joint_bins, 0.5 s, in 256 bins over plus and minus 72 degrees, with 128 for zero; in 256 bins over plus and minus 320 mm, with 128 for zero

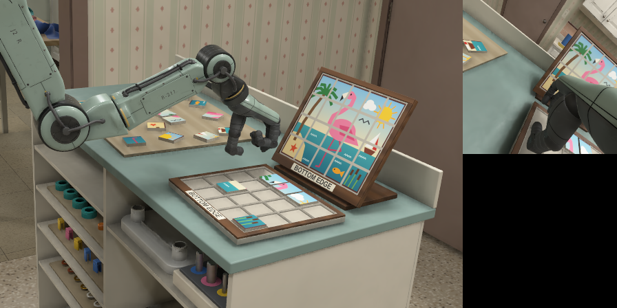R joints -15 17 99 5 -78 -7, 647 192 55, 1 0 -100, 92 39 1, 29, tips 22 23 129, 22 90 130, 8 52 88, -14 49 78. Torso joints 697. Base. Camera 376 -1286 611, 14 93 -35, 99 -12 7

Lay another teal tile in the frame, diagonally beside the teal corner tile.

101 124 133 117 127 145 65 128 128 128 128 128 128 128 128 128 128 128 128 128 128 128 128
